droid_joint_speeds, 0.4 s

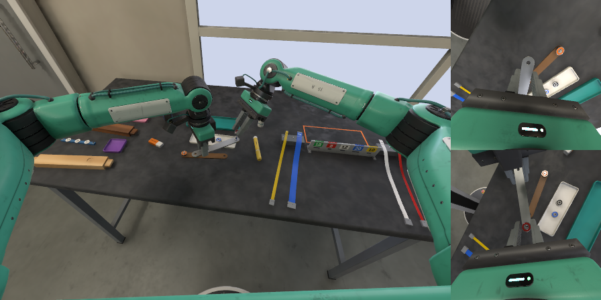R joints 83 30 -83 80 -66 79 -68, 636 -62 126, -24 50 -83, 91 42 -1, 21. L joints 87 26 -90 97 87 -88 7, 578 59 92, 0 0 -100, 91 42 0, 24. Torso joints 624. Camera 136 -3 564, 68 -2 -73, -3 -100 0

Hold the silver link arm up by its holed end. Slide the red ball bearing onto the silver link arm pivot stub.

[-0.03, -0.01, -0.01, 0.01, -0.02, -0.03, 0.01, 1.00, 0.00, 0.00, 0.00, 0.00, 0.00, 0.00, 0.00, 1.00, 0.000]
